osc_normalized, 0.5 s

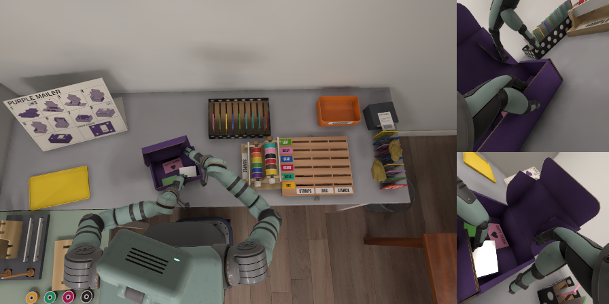R 442 -33 910, 16 17 -97, 65 73 23, 81, tips 13 -11 103, 18 89 104, 4 89 105. L 346 17 836, 12 -17 -98, -98 12 -14, 0, tips 13 -41 103, 18 -53 104, 4 -47 104. Base. Camera 102 -189 2206, 27 0 -96, -3 -100 -1

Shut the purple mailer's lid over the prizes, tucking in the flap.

[0.103, 0.088, -0.019, 0.000, 0.006, -0.042, -1.00, 0.000, 0.000, 0.000, 0.000, 0.000, 0.000, -0.007, 0.002, 0.001, -0.001, 0.002, 0.001, 0.000, 0.000, 0.000, 1.00, 0.000, 0.000, 0.000, 0.000, 0.007, -0.005, -0.001, -0.007, 0.003, 0.000, 0.000, 0.000]
